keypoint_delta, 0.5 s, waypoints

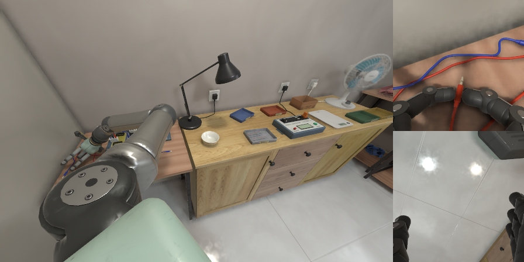R 481 560 -186, 0 100 0, -71 0 71, 126, tips 0 -75 145, 23 74 147, 0 74 147, -23 74 147. L -629 554 500, -75 66 2, 14 13 98, 7, tips 0 13 128, 23 -103 129, 0 -11 131, -23 -102 129. Base. Head 45 38. Camera 554, 0 62 79, 100 0 0

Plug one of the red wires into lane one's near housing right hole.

R500500500500499500500500500 L500502499500499493502501506t500493497i500503503m500513493r500503503
